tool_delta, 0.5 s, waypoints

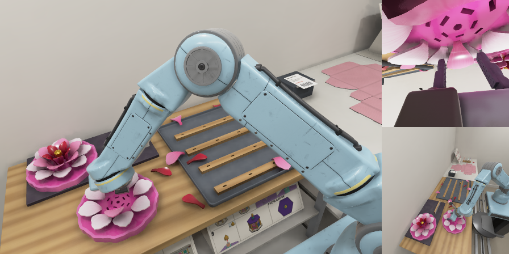R -233 562 531, -14 80 58, -98 -1 -22, 55. Base. Camera 615, -5 59 81, 100 8 0

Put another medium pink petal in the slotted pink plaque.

R483492459507503510500 B500500500
